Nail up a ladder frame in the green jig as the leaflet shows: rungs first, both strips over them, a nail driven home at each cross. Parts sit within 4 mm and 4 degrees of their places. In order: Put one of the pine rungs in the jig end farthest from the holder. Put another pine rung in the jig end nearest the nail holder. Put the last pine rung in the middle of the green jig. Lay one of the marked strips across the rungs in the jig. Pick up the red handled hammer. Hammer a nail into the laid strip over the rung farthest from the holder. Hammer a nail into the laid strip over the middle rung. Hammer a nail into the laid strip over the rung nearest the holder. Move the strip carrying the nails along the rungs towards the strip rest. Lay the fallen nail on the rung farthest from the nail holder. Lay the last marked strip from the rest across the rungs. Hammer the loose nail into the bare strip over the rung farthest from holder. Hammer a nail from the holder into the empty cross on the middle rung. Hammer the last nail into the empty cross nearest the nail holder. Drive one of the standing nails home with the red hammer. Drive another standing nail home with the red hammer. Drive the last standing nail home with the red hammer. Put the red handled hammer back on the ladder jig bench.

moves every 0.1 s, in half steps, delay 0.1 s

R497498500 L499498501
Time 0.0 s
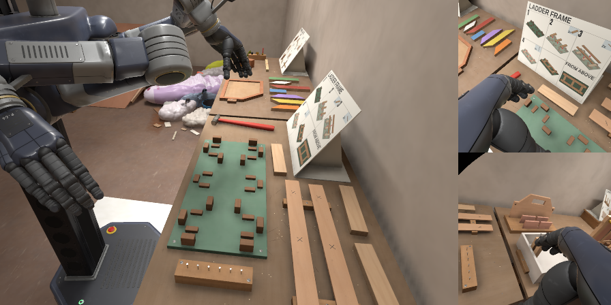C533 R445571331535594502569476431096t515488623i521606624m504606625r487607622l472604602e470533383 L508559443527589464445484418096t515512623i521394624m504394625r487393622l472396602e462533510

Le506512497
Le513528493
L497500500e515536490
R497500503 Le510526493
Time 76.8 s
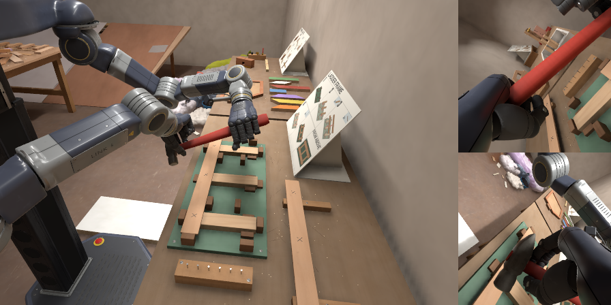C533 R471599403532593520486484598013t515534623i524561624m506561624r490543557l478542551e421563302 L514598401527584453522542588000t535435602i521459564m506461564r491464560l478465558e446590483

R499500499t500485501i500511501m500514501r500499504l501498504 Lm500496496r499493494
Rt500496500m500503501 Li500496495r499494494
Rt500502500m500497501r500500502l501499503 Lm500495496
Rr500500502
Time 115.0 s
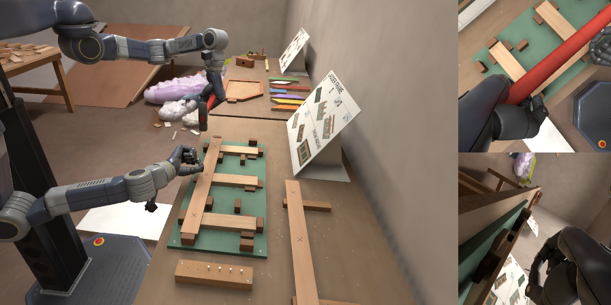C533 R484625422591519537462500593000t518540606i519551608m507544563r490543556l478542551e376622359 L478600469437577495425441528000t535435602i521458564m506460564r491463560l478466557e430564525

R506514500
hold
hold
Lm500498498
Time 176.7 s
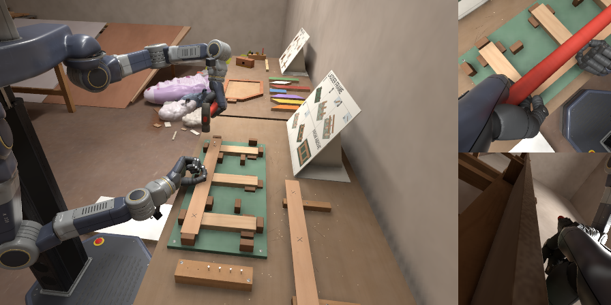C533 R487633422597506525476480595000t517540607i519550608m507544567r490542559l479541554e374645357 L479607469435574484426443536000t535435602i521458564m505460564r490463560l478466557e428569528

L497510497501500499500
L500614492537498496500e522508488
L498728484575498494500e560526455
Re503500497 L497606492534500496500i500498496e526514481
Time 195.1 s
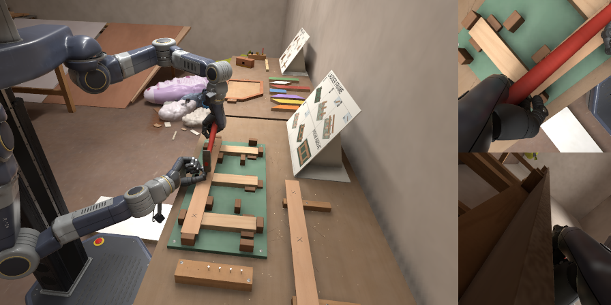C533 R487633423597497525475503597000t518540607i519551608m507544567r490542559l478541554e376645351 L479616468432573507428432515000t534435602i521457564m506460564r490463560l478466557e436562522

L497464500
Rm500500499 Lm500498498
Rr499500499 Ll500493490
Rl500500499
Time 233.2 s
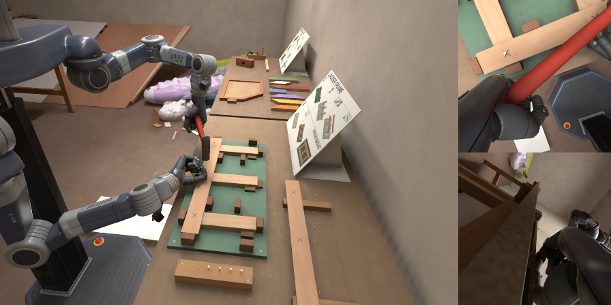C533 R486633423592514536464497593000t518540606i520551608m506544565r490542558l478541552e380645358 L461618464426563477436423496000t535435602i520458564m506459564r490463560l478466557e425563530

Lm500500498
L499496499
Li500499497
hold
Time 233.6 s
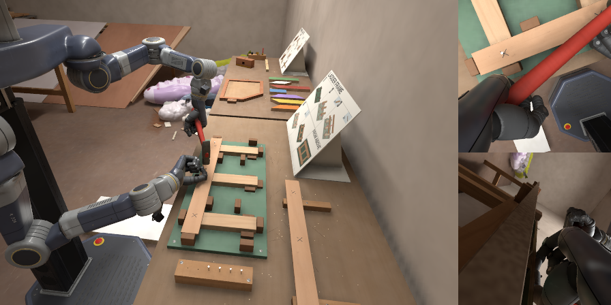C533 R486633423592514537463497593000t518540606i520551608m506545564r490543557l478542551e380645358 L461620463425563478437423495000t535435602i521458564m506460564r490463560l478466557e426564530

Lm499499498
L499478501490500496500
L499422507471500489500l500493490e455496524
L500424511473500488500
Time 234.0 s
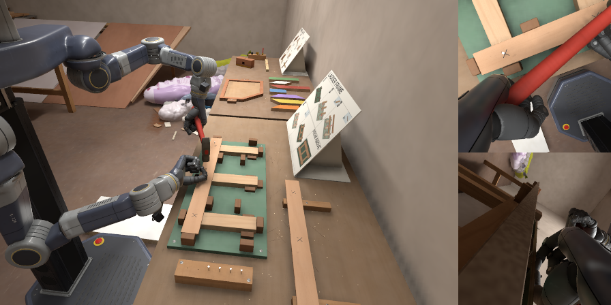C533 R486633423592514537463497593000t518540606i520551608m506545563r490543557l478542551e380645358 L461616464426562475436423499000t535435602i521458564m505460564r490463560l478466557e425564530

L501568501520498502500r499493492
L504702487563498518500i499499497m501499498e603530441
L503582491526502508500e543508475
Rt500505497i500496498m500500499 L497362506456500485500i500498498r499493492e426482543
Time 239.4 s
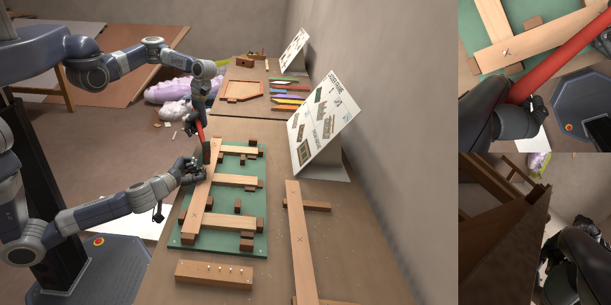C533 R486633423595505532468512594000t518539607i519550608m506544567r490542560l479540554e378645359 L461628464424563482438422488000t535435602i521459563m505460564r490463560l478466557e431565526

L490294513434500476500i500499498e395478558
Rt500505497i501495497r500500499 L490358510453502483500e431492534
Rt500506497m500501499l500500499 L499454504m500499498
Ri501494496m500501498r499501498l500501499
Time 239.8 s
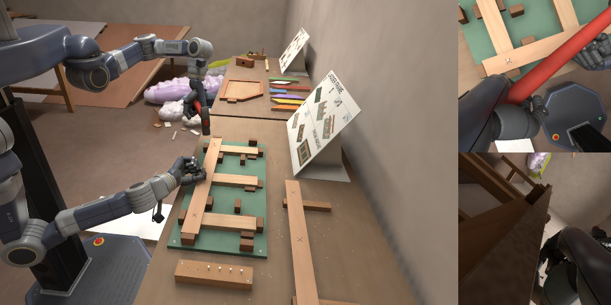C533 R486633423595505532468512594000t518539607i519550608m506544567r490541560l479540554e378645359 L461603465431563465430429509000t535435602i521458563m506459564r490463560l478466557e418562533

hold
R497524500t500507496m500500498r500501498l500501498
Lm500500498
hold
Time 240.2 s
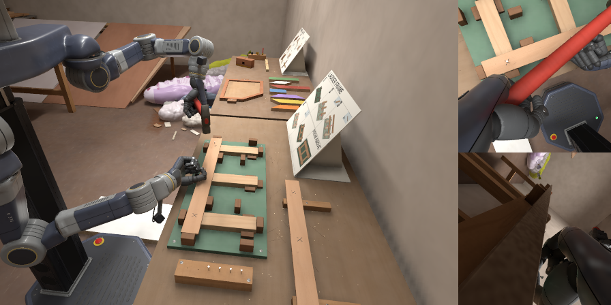C533 R486633423595505532468512594000t518540607i519550608m507545565r490542558l478542552e377645359 L461603464430562465431428509000t535435602i521458564m505459565r490463560l478466557e418562533

Lm500500497
R497518500 Lr500493491
R499504499499500499500
R499494499501500501500
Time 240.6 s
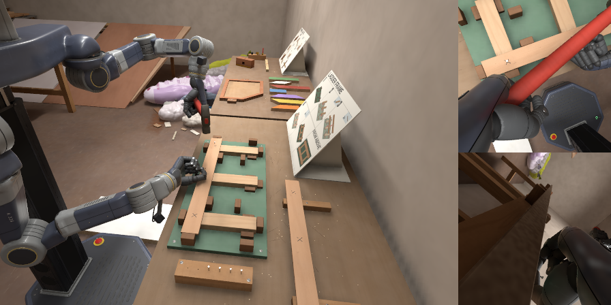C533 R486633423595505532468512594000t518540607i519550608m507544564r490543557l478542551e378645359 L461603464430562465431428509000t535435602i521458564m505460564r490463560l478466557e418562533

R500490497507500507500m500501499r499501499
R498490496512500508500
R497496497510500507500
R499502499506498506500 Lm500499498
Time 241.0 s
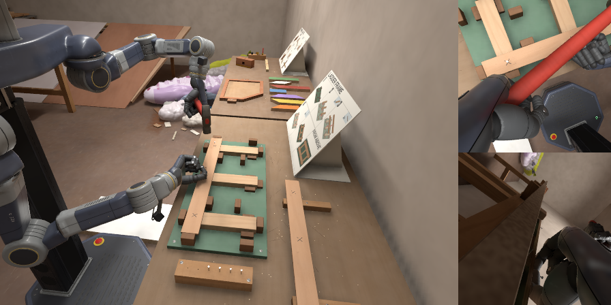C533 R486632422594508532467504594000t518540607i519550608m507545563r489543556l478542551e378645359 L462603464430562465431428509000t535435602i521458564m505460564r490463560l478466557e418562533

R499504499
R499504499
R499506499
R497506497
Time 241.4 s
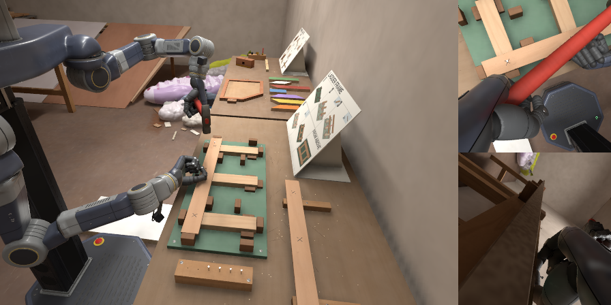C533 R486633423594510533466502594000t518540607i519550608m507545563r489543556l478542551e378645359 L462603464430562465431428509000t535435602i521458564m505460564r490463560l478466557e418562533

R497508497
R499512499 Lr499493491
R499514499
R499516499
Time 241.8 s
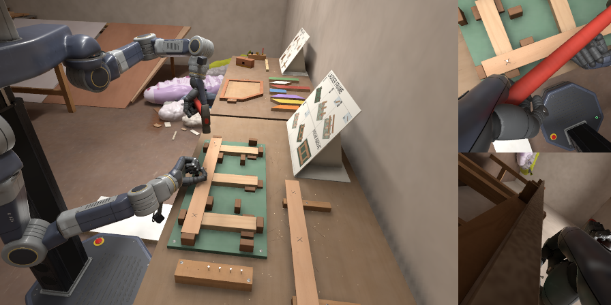C533 R486633422594509533466502594000t517540607i519550608m507545563r489543556l478542551e378645359 L461603464430562465431428509000t535435602i521458564m505460564r490463560l478466557e418562533

hold
hold
hold
L494476497490500493500
L491478495
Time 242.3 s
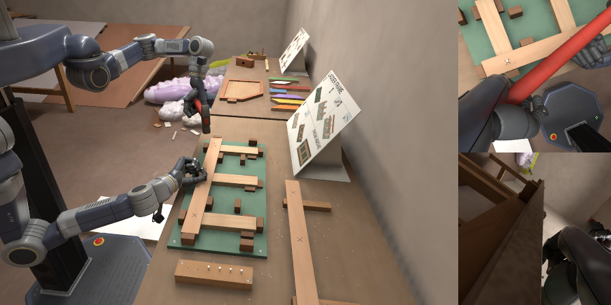C533 R486634422594509533466502594000t517540607i519550608m507545563r489543556l478542551e378645359 L461603464430562465431428509000t535435602i521458564m505460564r490463560l478466557e418562533

L497588492526500505500e531504485
L505712486567500520500e602516448
L503622491540500510500e560510469
L499398501467500488500i500498497e443492531
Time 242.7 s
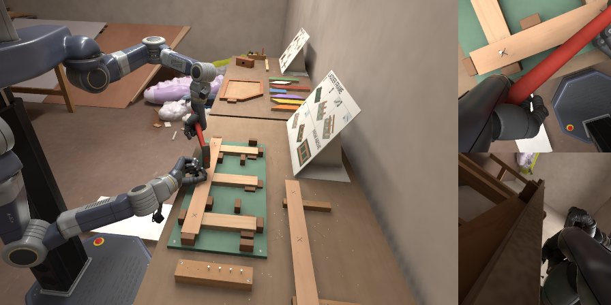C533 R487634422594509533466502594000t517540606i519551608m507545563r489543556l478542551e378646359 L461627463425563482437423491000t535435602i521459563m505460564r490463560l478466558e427563529

L492294514433500477500r499493492e398488552
Rt501504498i501495498 L490358510451502481500
Rm500499502r500499502l501499501 L497456503
hold
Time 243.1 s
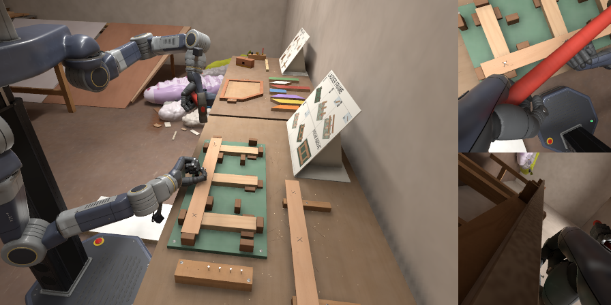C533 R486634422594509533467502594000t517540607i519551608m507545563r489543556l478542551e378645359 L460598464432562461429431514000t535435602i521458564m505460564r490463560l478466557e415561535

Ri501496497m500499503r500499502l501499502
hold
hold
hold
Li500499497
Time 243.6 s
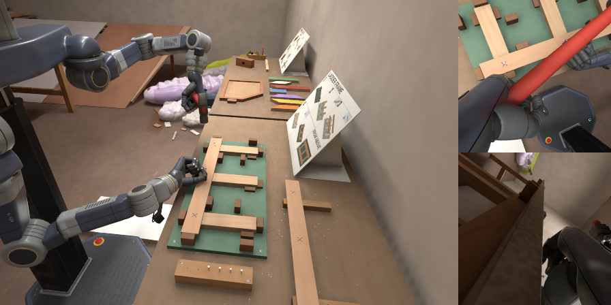C533 R486634422594509533467502594000t517540607i519551608m507544566r490542559l479540553e378645359 L460598464431561461430430514000t535435602i521458564m505460564r490463560l478466557e415562535

L503550494514500503500
L505664489551498513500e569510469
L505712489565500518500e601514447
L500536497510502501500e511500494
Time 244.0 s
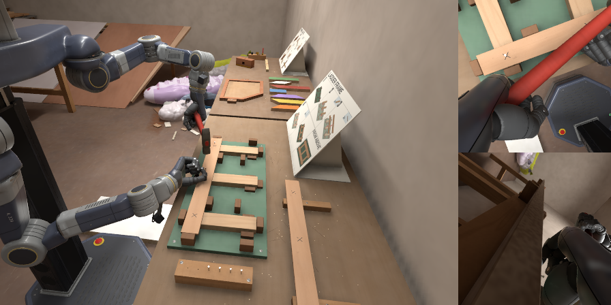C533 R486634422594509533467502594000t517540607i519551608m507544566r490542559l479540553e378645359 L460621463426564477436424495000t535435602i521458564m505460564r490463560l478466557e423563531

L496328507444500480500e412488546
L490322513443500479500e412490543
L492422509473502488500
L501486499491500497500
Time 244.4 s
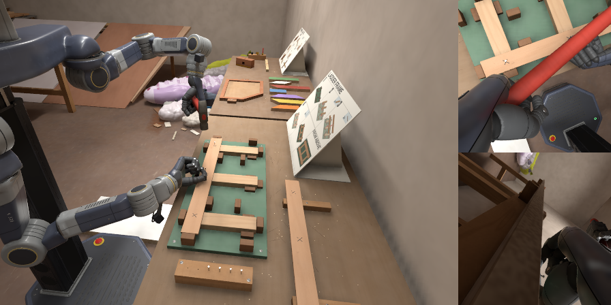C533 R486634422594509533467502594000t517540607i519551608m507544566r490542559l479540553e378645359 L460600464431563463430430512000t535435602i520458564m505460564r490463560l478466557e417561534

hold
hold
hold
R499504499
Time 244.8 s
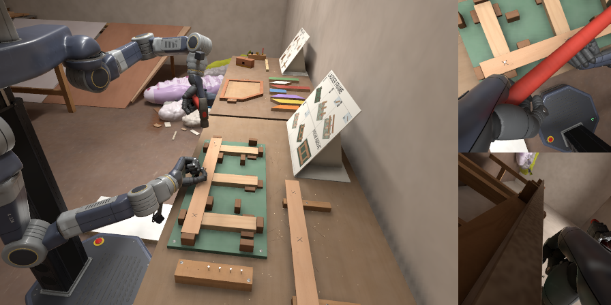C533 R486634422594509533466502594000t517540606i519551608m507544566r490542559l479540553e378645359 L460600464431562463430429512000t535435602i520458564m505460564r490463560l478466557e416561534

R497496497500500500500
R499494499507500498500
R499494499513502498500
R498496496510502498500
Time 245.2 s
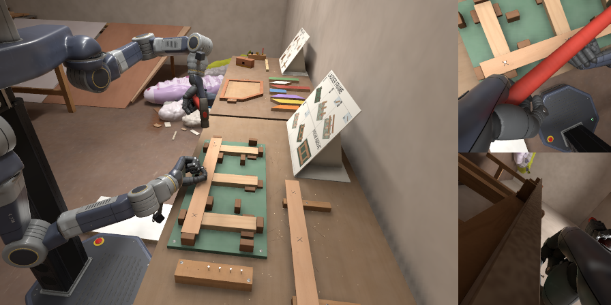C533 R487633422594508533467498594000t517540607i519551608m507544566r490542559l479540553e378646359 L461600464431562463430429512000t535435602i520458564m505460564r490463560l478466557e416561534

R497500497 Lr500493491
R497504497503500500500
R499508499
R499510499
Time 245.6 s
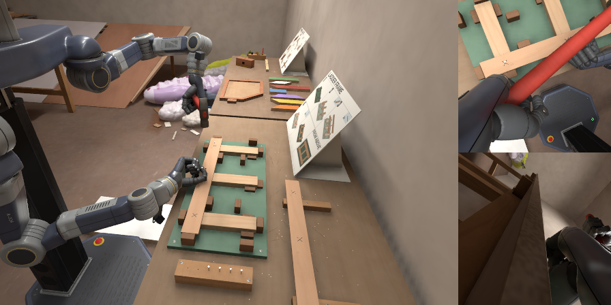C533 R487633422594507533467495594000t517540606i519551608m507544566r490542559l479540553e377645359 L460600464431562463430429512000t535435602i520458564m505460564r490463560l478466557e416561534

R499512499
R499514499 Li501499496
hold
hold
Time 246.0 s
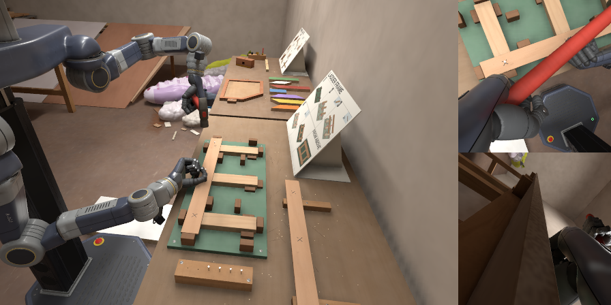C533 R487634422594506533467495594000t517541606i519551608m507544566r490542559l479540553e377645359 L460600464431562463430429512000t535435602i521458564m505460564r490463560l478466557e416561534

L500522494506500497500
L501560490518500498500
L503640486544500509500i500499497e560502472
L504716484570498517500r499494491e616518434
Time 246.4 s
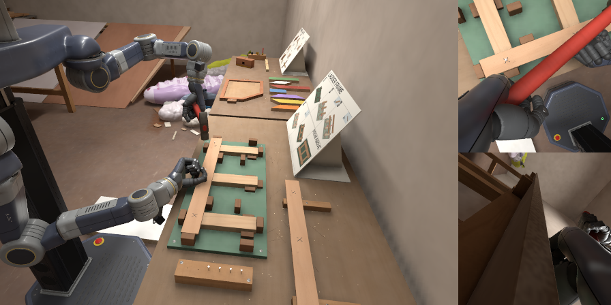C533 R487634422594506533467495594000t517541606i519551608m507544566r490542559l479540553e377645359 L460611463430565470431427503000t535435602i521458563m505460564r490463560l478466557e418562533

L503650491548500510500e585520446
Re496496499 L500448503484500490500r499493492e464490523
L488308519444500483500i499499498m500499499e393476563
L486332514450502483500t500498499e415480543
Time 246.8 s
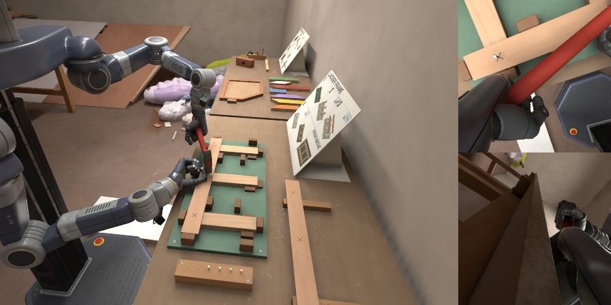C533 R487634422594506533467494594000t516541606i519552608m507544566r490542559l479540553e377646359 L461622462429566477433426494000t535436602i521458563m505459564r490463560l478466557e428564528

L493426504476504491500
R500512500t502505497i501493496m500500499 Lr499493492
Li500498498
Rt502506496i502492495m500501498r500501498l500501499
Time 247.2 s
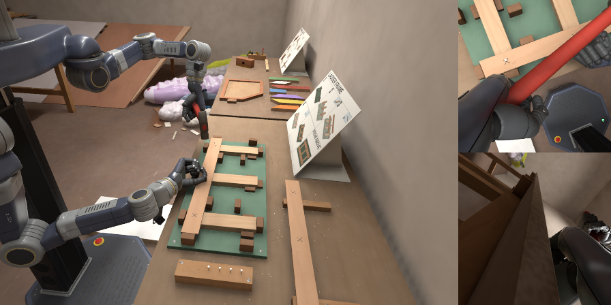C533 R487634422594506533467494594000t516541606i519552609m507544566r490542559l479540553e377645359 L460607463431565467430429507000t535435602i520458563m505459564r490463560l478466557e418561533

hold
hold
Rt501506497m500500499r500500499l500500499 Li500499497
Rr500500499 L501496499
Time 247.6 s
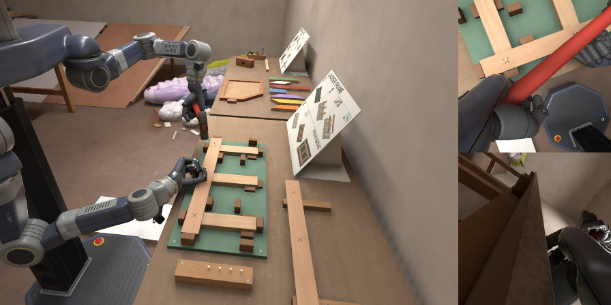C533 R487633422594506533467494594000t517541606i521552609m507545564r490543557l478541552e377645359 L460607463431565468430429506000t535435602i520458564m505459564r490463560l478466557e418561533

Rm500500499 L500476500489500500500
L496452502482502505500
L497536497509500511500e520502491
L503678489554498519500e587514456
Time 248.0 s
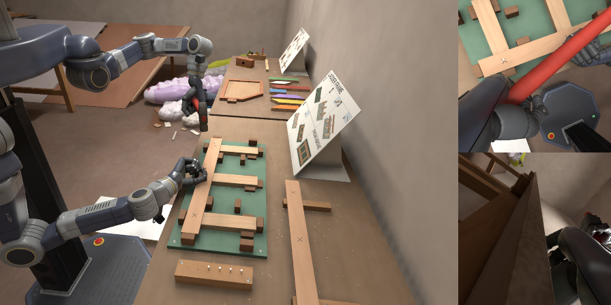C533 R487633422594506533467493594000t517541606i521552609m507545563r490543556l478541551e377645359 L460602464429561465432427510000t535435602i520458564m505460564r490463560l478466557e417561534

L503670489554500516500i501498497r499493492e585518454
L500462500487502493500e478496512
L495300511436500477500e394482556
L490334510447500480500l500493489
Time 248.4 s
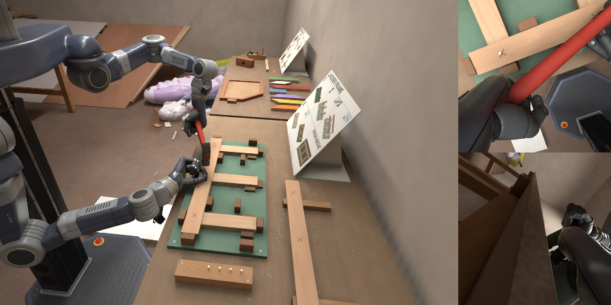C533 R487633422594506533467493594000t517541606i521552608m507545563r490543556l478541551e377645359 L460613463426561471436423501000t535435602i521457564m505459564r490463560l478466557e426562529

L494440506477500492500i500499497m500500498
L503492497
hold
hold
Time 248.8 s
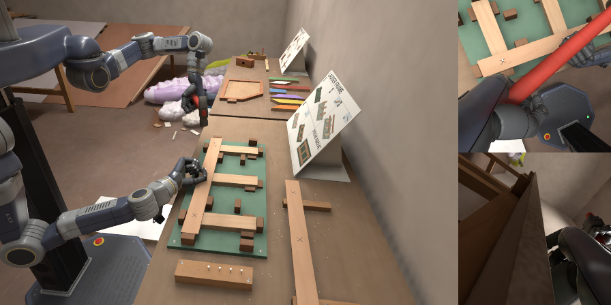C533 R487633422594506533467493594000t517541607i521551609m507545563r490543556l478541551e377645359 L460599464429559462432428513000t535435602i521458564m505460564r490463560l478466557e416561534

L499496499l500493490
Li499499497
hold
Lm500499498
L499500499
L501516499506500497500
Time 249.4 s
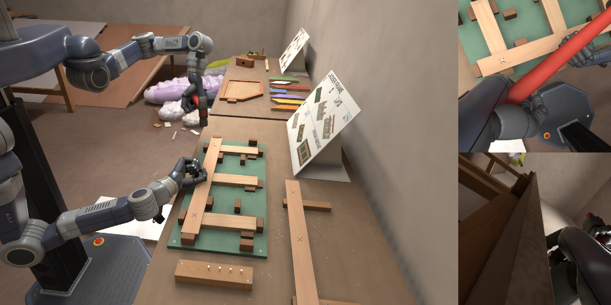C533 R487633422594506533467493594000t517541607i521551609m507545563r490543556l478541551e377645359 L459599464429559462433427513000t535435602i520458564m505460564r490463560l478466557e416561534

L504538496514500500500r500493492
L504554493518500501500i500500496
L504564493523500499500e527498487
L506564494523500499500e529494484
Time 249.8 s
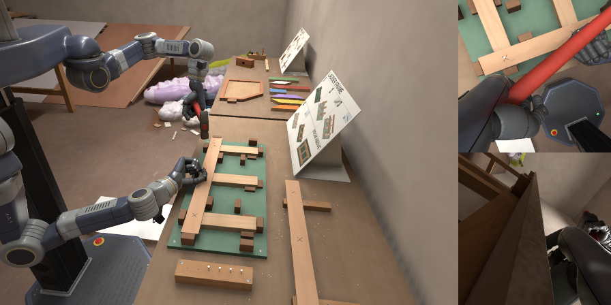C533 R487633422594506533467493594000t517541607i521551609m507545563r490543556l478541551e377645359 L460607463428562468434425505000t535435602i520458564m505460564r490463560l478466557e420560532

L506560494523500499500e529498484
L504546496516500498500i500499496e525504485
L501530496510500498500r499493492e511502494
L501514499
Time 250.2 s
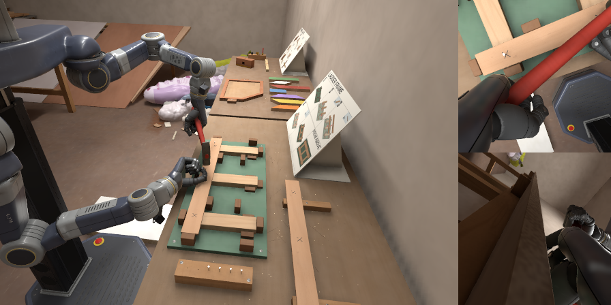C533 R487633422594506533467493594000t517541607i521551609m507545563r490543556l478541551e377645359 L461620463427565480435424492000t535435602i520458564m505460564r490463560l478466557e427560528

hold
L501498499l499493490
Li501499496
L499498499
L499500499497500497500l500493490
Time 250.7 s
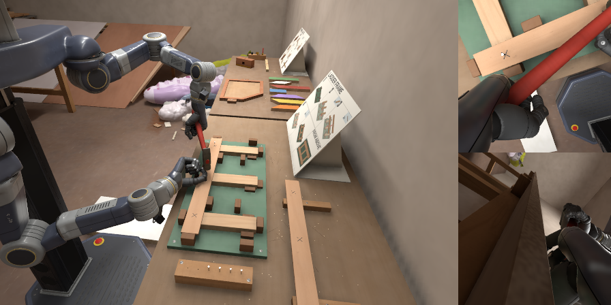C533 R487633422594506533467493594000t517541607i521551609m507545563r490543556l478541551e377646359 L461622463427566482435425490000t535435602i521458564m505460564r490463560l478466557e428560527

L500502497499500499500
L500504497
L500506497499500499500i500499497
L499508499501500499500
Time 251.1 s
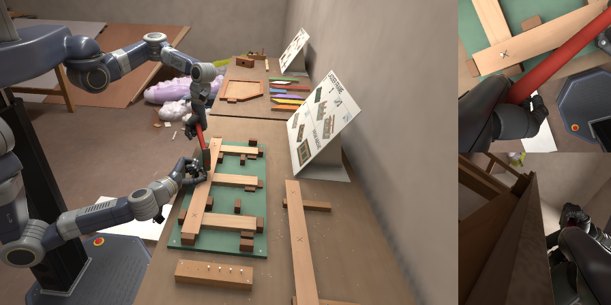C533 R487633422594506533467493594000t517540607i521551609m507545563r490543556l478541551e377646359 L461623463427566482435425489000t535435602i521458563m505460564r490463560l478466557e429560527

L499508499i499499497
hold
hold
hold
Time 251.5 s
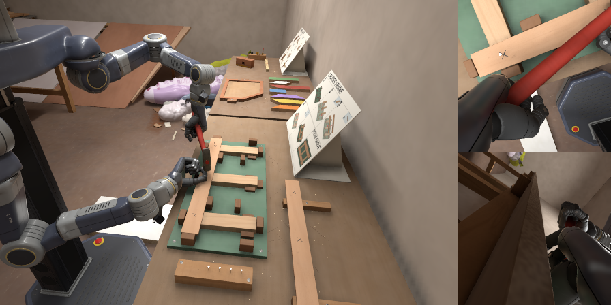C533 R487633422594506533467493594000t517540607i521551609m507545563r490543556l478541551e377646359 L461625463427566482435425489000t535435602i520459563m505460564r490463560l478466557e429561527

Li500498497
hold
Lm500498498
L501500499
hold
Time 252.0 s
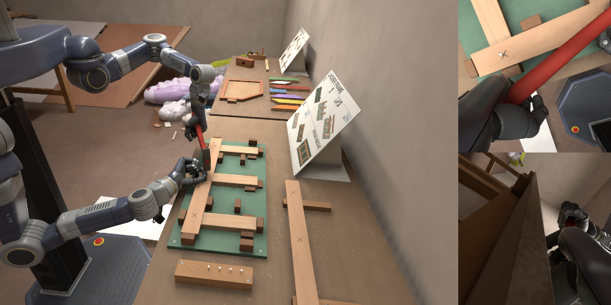C533 R487633422594506533467493594000t517540607i521551609m507545563r490543556l478541551e377646359 L461625463427566482434425489000t535435602i520459563m505460564r490463560l478466557e428561527

L503500497i500498498
L503500497
L503500497
L501496499
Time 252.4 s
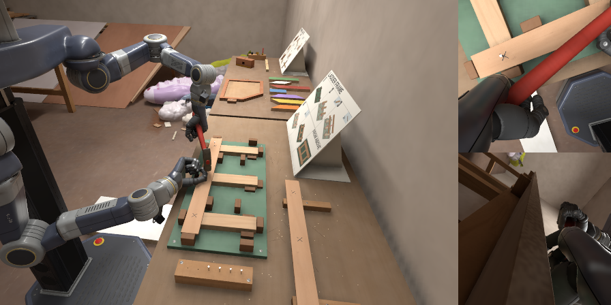C533 R487633422594506533467493594000t517540607i521551608m507545563r490543556l478541551e377646359 L462625463427566482434425490000t535435602i520458563m505460564r490463560l478466557e429561527

L500490497500500500500i501497498
L501488496
L501486496497500500500
L500484497494500497500i500498497
